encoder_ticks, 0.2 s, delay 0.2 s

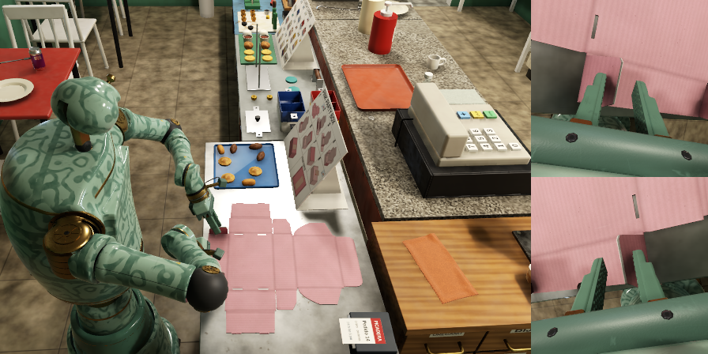R joints 96 25 -124 133 59 -82 -26, 364 -65 886, 42 19 -89, -6 -97 -23, 30. L joints 45 45 -69 135 61 -97 -72, 377 114 888, 40 -25 -88, -7 -97 24, 30. Torso joints 339. Base. Camera 393 -971 2045, 9 75 -66, 99 -10 3
3139,2334,642,3560,2714,1121,1755,30,2564,2564,1257,3586,2742,945,1227,30,339,0,0,2048

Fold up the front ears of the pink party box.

3118,2243,568,3586,2748,844,1940,30,2506,2578,1189,3629,2519,862,1270,30,339,0,0,2048
